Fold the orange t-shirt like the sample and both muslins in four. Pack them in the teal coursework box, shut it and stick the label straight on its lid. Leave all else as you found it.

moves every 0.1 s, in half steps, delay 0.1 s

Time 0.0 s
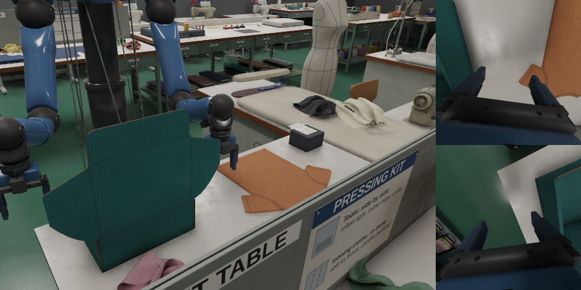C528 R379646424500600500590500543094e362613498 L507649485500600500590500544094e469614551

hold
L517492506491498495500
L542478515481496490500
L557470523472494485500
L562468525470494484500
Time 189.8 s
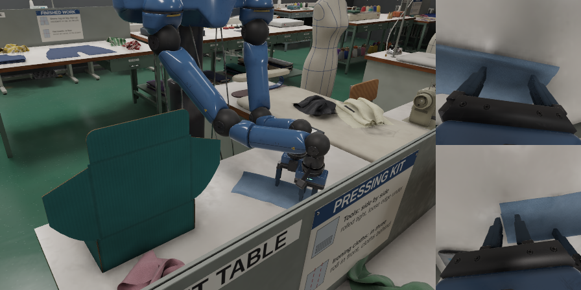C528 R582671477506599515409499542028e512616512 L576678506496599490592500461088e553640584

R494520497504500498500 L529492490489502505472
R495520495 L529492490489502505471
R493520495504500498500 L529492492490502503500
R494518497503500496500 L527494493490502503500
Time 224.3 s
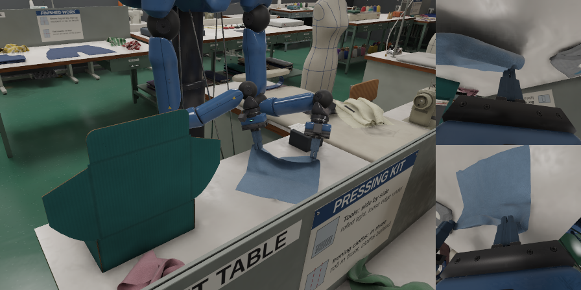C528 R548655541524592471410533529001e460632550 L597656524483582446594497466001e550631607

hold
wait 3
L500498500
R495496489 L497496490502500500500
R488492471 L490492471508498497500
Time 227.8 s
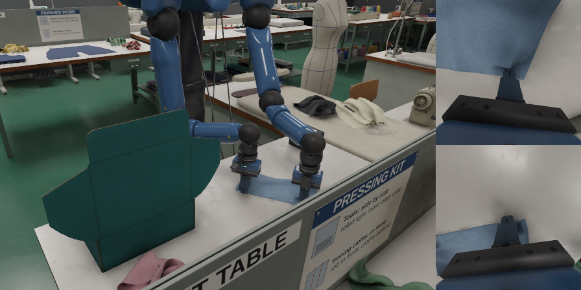C528 R531680500498600497407500537001e465631544 L581680484498600497593500464001e558614562

R496504500 L504504498
R493500505500500500517 L508502497500500500517
R493498505 L508502497
R492500503500500500523 L508500497500500500523
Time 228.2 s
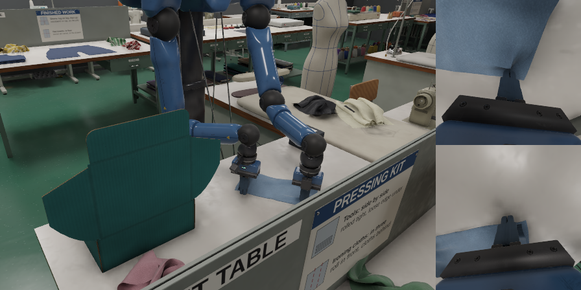C528 R530680500498600496407500537001e464631544 L582681484498600497593500464001e559613561

R492500503 L506500497
R494500503500500500506 L506500497500500500506
R494500503 L506500497
R494500503500500500503 L506500497500500500503
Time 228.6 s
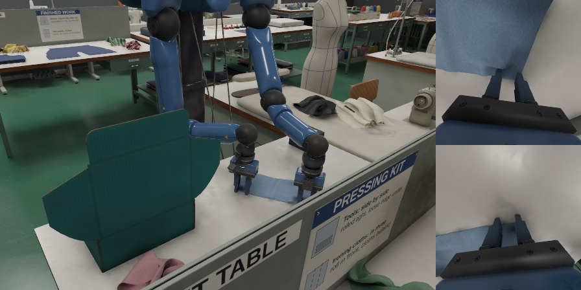C528 R529680501498600497407500537030e462632545 L583681483498600497593500464030e560613560

R494500503 L506500497
hold
L502500500
R498498500
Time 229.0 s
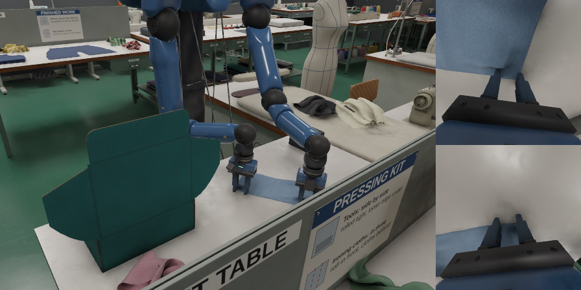C528 R528681501499600496407500537033e461632546 L584681482498600497593501464034e560612559

hold
R500498502500500500503 L500496500498500500503
R500484502502500500500 L502482500
R500468502504500498500 L502470502496500500500
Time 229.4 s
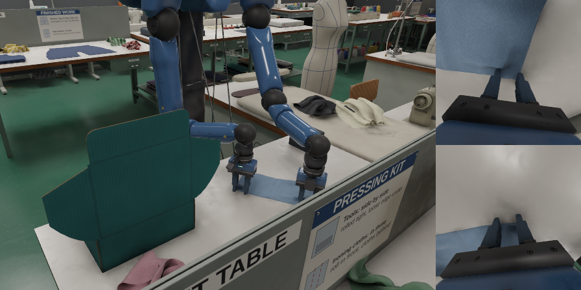C528 R527680501499600497407500537033e461632546 L585680482498600496593500464033e560612560

R500474502 L500476502
hold
hold
hold
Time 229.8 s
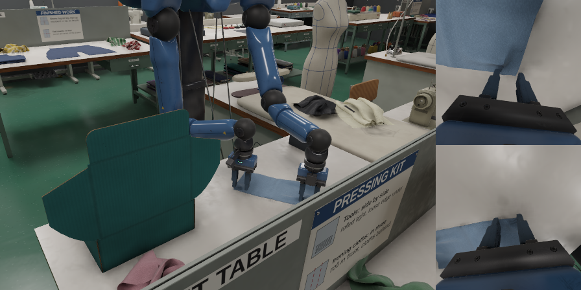C528 R527676502500600498407500537036e462632545 L585676483498600495593500464037e560613561

hold
hold
hold
L493502507502500500492
L485504512504500500485
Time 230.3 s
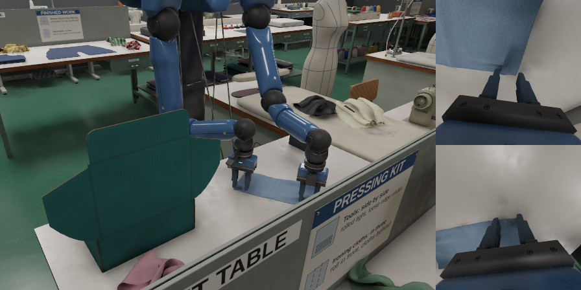C528 R527676501500600498407500537036e462632545 L585676483498600495593500464037e560613561

L482504514504500498500
L484504514504500498500
L489508509
L496510502
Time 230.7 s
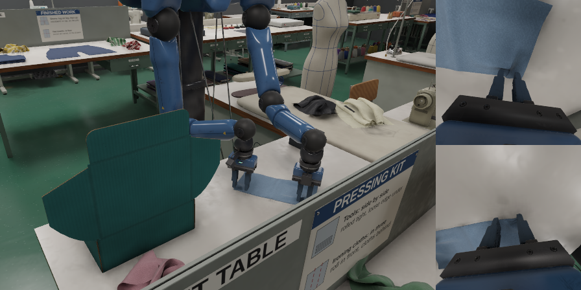C528 R527676501500600498407500537036e462632545 L581677485499600497593500464022e558615563

L500512502
L502510500
L500510500
L500510500
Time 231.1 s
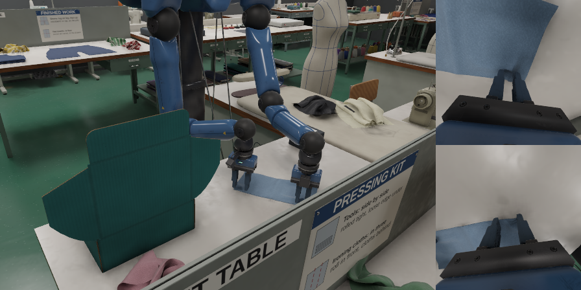C528 R527676501500600498407500537036e462632545 L581680486499600498593500464022e558615563

hold
L500500500500500500504
L502502500
L504502498500500500508
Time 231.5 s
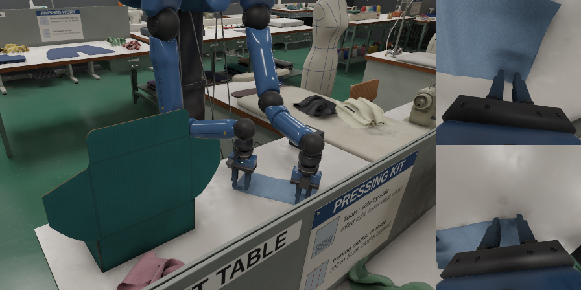C528 R527676502500600498407500537036e462632545 L581681486499600498593500464022e558615563

L504500498
L504500500500500500504
L506500499
L506500499500500500504
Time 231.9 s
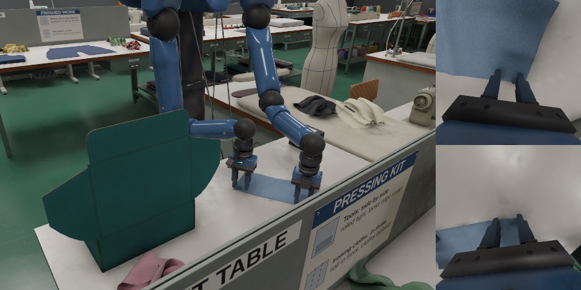C528 R527676501500600498407500537036e462632545 L582681485499600498593500464033e558615563

L504502500
L504502500500500500504
L506500499
hold
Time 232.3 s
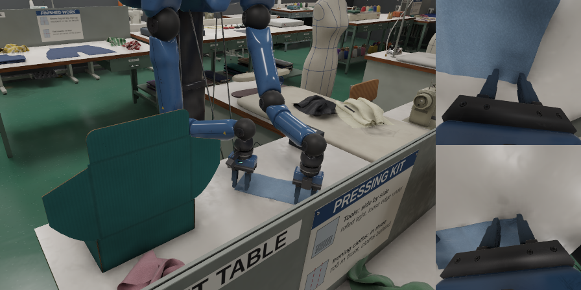C528 R527676502500600498407500537036e462632545 L583681485499600498593500464041e559614562

L504502498
hold
hold
L500498502
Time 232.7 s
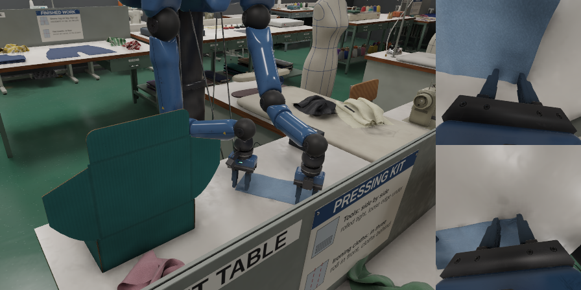C528 R527676502500600498407500537036e462632545 L583681485499600498593500464041e559614561

L500480502496500500500
L500464502494500503500
L500472504496500502500
hold
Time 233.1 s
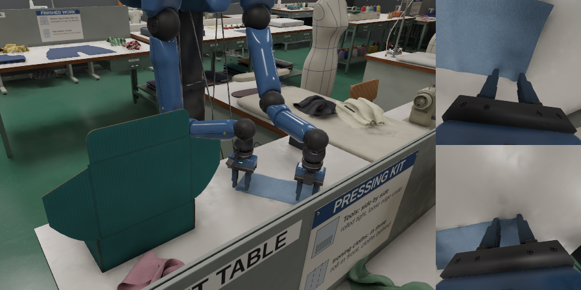C528 R527676501500600498407500537036e462632545 L584676485498600495593500464041e559615563

hold
hold
hold
hold
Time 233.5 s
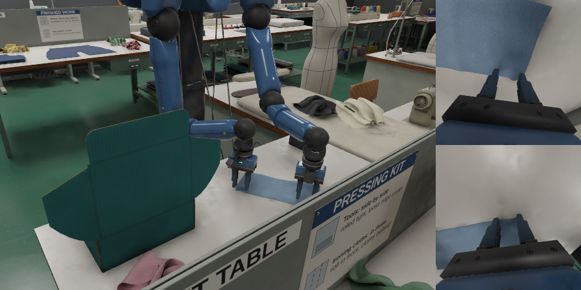C528 R527676501500600498407500537036e462632545 L584676485498600495593500464041e559615564

R535488488502500500500 L515490522498500502497
R570476477506502497497 L532480546497502506495
R583472473506502497500 L539478556495502509500
R584474475506502497500 L539480552495502507500
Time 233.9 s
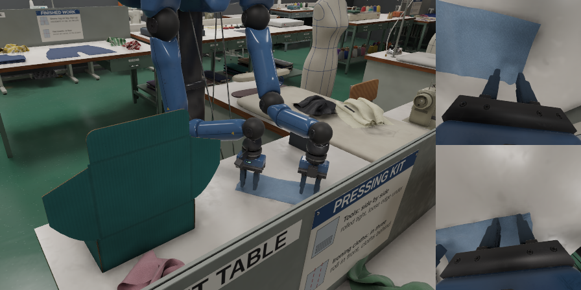C528 R537673498501600501408500538036e469631541 L588673492495600493593502463036e560618568

R580484476504502500500 L529488541499502504500
R576494476504502500500 L518496528500504502500
R576500476 L513500523
R576500476502500500500 L515500522502502500497
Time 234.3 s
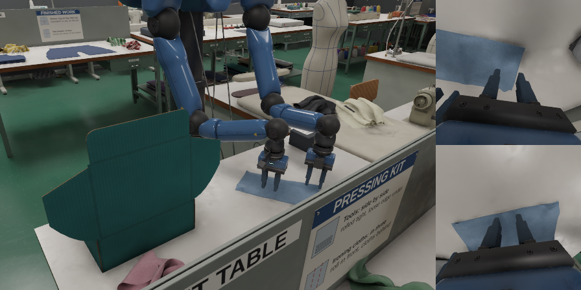C528 R555670493501600504408499539033e485625532 L594671500492599492592504461036e562621575

R576500478502500500500 L517502524
R576500478502502500500 L515502524500502502496
R576500478504502501500 L515500524
R574498479 L515500520500502500500
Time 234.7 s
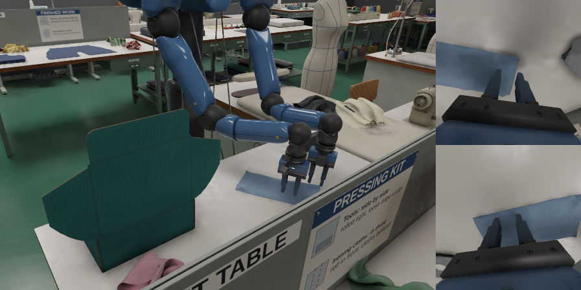C528 R571671488500600506408497540033e500617524 L597671505491599492592505460032e562622578

R562500482 L507500511500502500500
R547502486500500500500 L502500504
R541502489500500502500
R537500491
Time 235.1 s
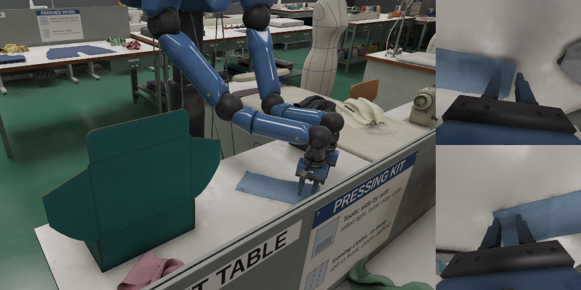C528 R584671484499600508408496540033e514604518 L599671507491599492591505459032e563623580

R524500495
hold
hold
R498498500
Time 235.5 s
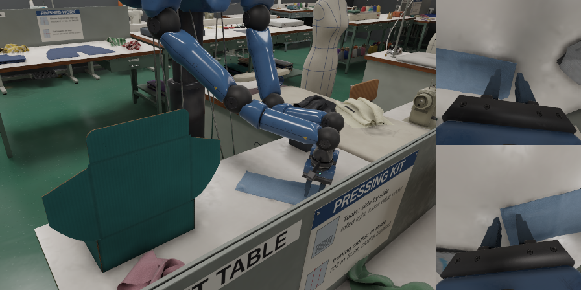C528 R589671483498600508408495540033e521595515 L599671507491599492591505459032e563623580

hold
hold
R500510500e502506498 L500510500e500510500
R500524500e502520498 L500524500e500524500
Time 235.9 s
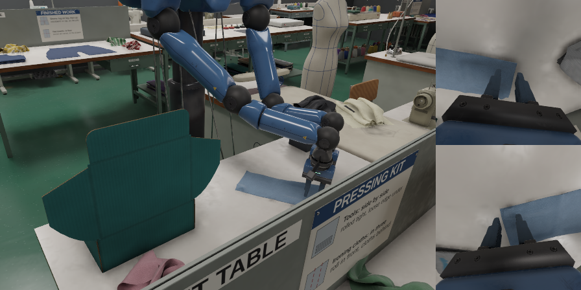C528 R588671483498600508408496540033e520595515 L599671507491599492591505459032e563623580

R500530500e500532500 L500530502e500532500
R500524500e500528500 L500524500e500528500
R500512500e500514500 L500512500e500514500
hold
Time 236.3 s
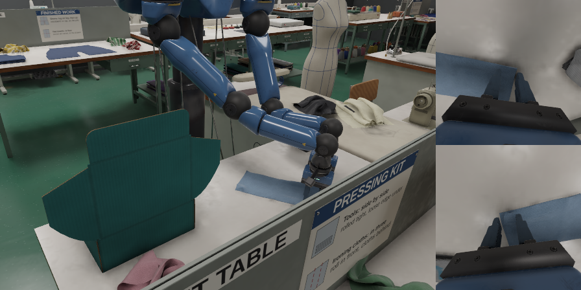C528 R588677483498600508408495540033e520601515 L599677507491599492591505459032e563628580

hold
hold
hold
R502502500500500500497 L500502500502500500500
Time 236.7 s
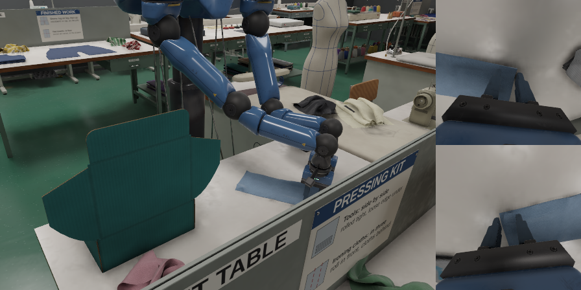C528 R588677483498600508408495540033e520601515 L599677507491599492591505459032e563629580

R504504498500498500500 L498504500504498498497
R504504498500498502500 L498504500506498497500
R502506500500498502500 L500504502506498499500
R502508500 L500506500
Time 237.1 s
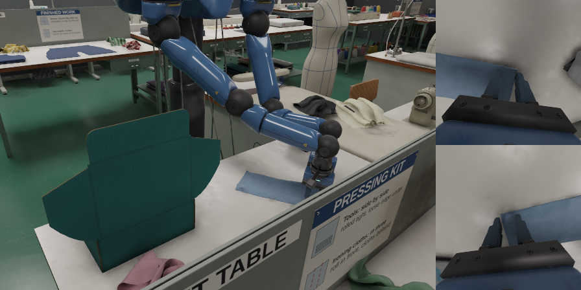C528 R589678483497600508408494539030e522598514 L599678507492600495592505460032e563628579

R500512500 L500510500
R500512500 L500512500
R500512500 L500512502
L500508502
